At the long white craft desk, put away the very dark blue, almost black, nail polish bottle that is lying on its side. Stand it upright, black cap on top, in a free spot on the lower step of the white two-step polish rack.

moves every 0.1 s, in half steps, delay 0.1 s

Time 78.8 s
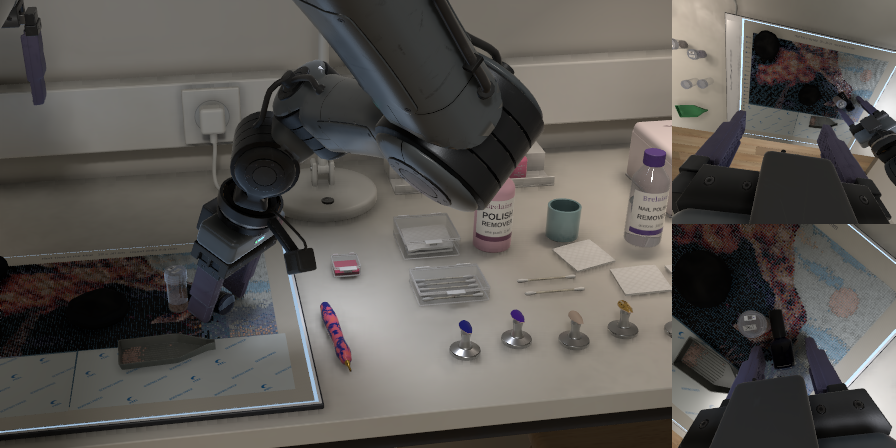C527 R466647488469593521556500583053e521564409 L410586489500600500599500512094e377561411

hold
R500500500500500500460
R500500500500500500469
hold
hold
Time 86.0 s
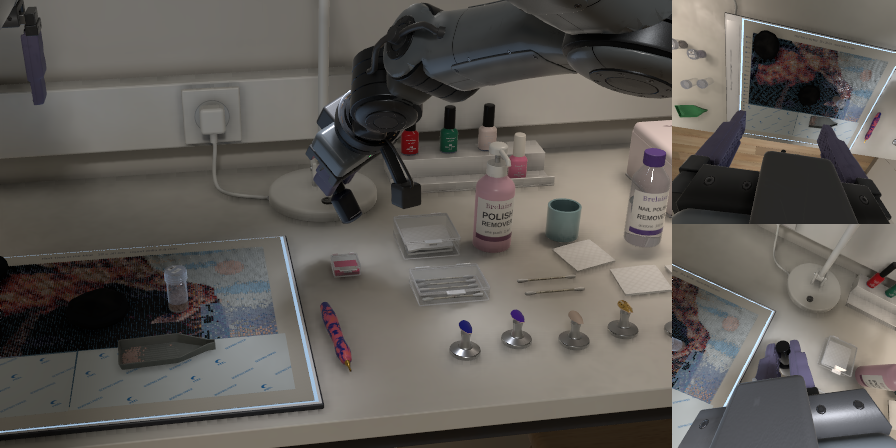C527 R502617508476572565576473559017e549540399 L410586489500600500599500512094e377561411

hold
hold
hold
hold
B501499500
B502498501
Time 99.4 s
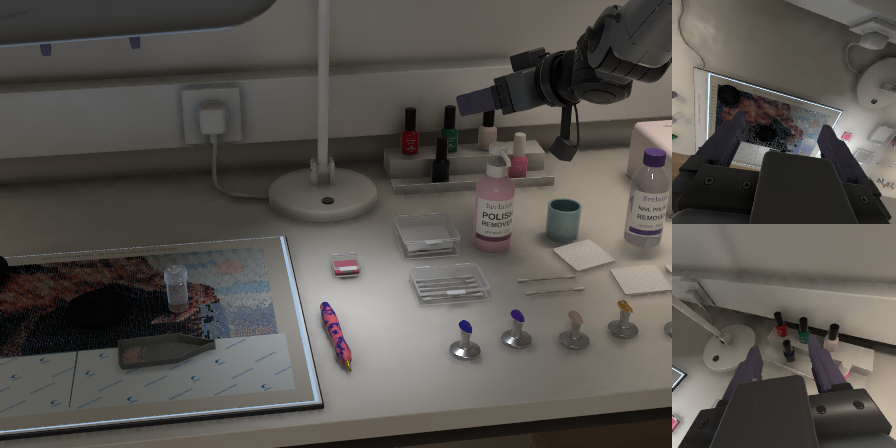C527 R552614563446543572580500560070e582538449 L428586537500600500598500522094e403561455

hold
hold
hold
R500500500
hold
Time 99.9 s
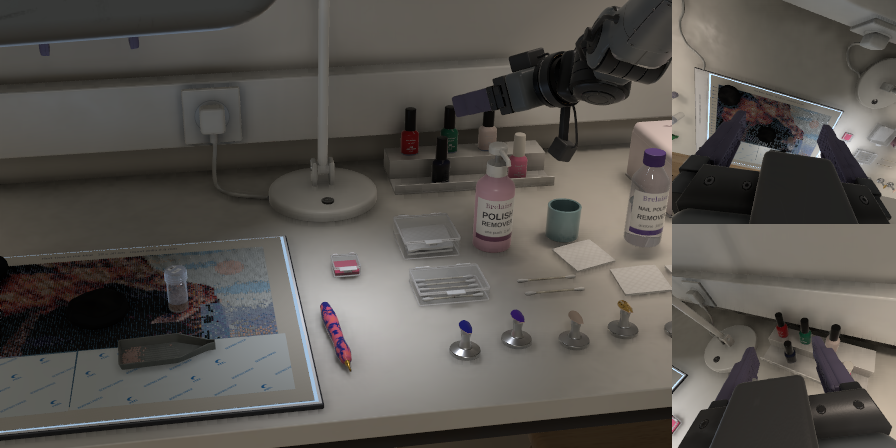C527 R552614563446542572580500560070e582539449 L428586537500600500598500522094e403561455

hold
hold
hold
hold
hold
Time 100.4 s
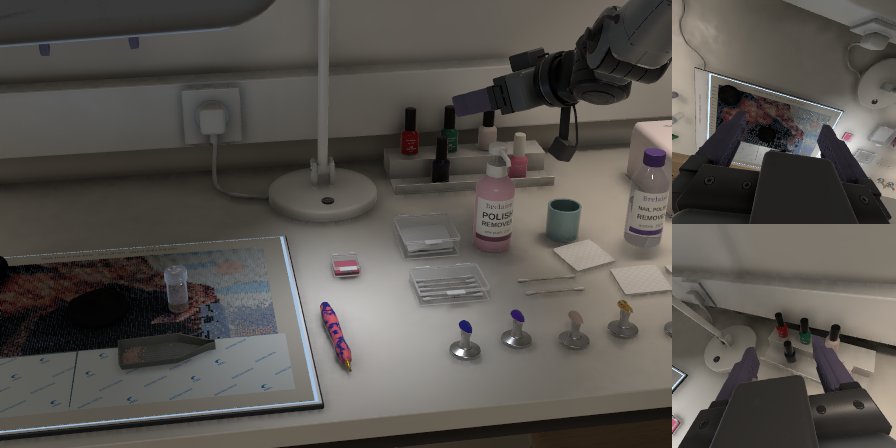C527 R552614563446542572580500560070e582539449 L428586537500600500598500522094e403561455

done
